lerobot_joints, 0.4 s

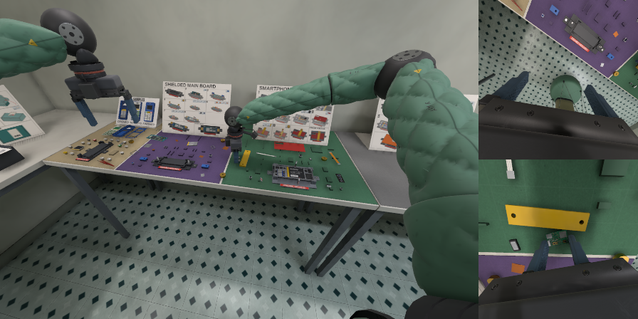R joints 110 33 -120 105 -79 68 -20, 760 -105 14, 0 0 -100, -100 9 0, 40. L joints 111 57 -89 114 -73 102 -122, 670 286 278, 0 0 -100, 0 -100 0, 110. Torso joints 537. Base. Camera 148 -13 487, 78 -14 -62, -17 -98 0
{"right_j1.pos": 109.6, "right_j2.pos": 33.4, "right_j3.pos": -119.6, "right_j4.pos": 104.8, "right_j5.pos": -78.6, "right_j6.pos": 68.4, "right_j7.pos": -19.8, "right_grip.pos": 36, "left_j1.pos": 110.7, "left_j2.pos": 57.4, "left_j3.pos": -89.4, "left_j4.pos": 113.7, "left_j5.pos": -72.6, "left_j6.pos": 101.8, "left_j7.pos": -121.8, "left_grip.pos": 100, "t1.pos": 537.0, "forward.pos": 0.0, "left.pos": 0.0, "turn_left.pos": 0.0}

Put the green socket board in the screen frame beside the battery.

{"right_j1.pos": 109.9, "right_j2.pos": 33.5, "right_j3.pos": -119.4, "right_j4.pos": 104.8, "right_j5.pos": -78.3, "right_j6.pos": 68.8, "right_j7.pos": -19.9, "right_grip.pos": 33, "left_j1.pos": 110.7, "left_j2.pos": 57.4, "left_j3.pos": -89.4, "left_j4.pos": 113.7, "left_j5.pos": -72.6, "left_j6.pos": 101.8, "left_j7.pos": -121.8, "left_grip.pos": 100, "t1.pos": 537.0, "forward.pos": 0.0, "left.pos": 0.1, "turn_left.pos": 0.0}
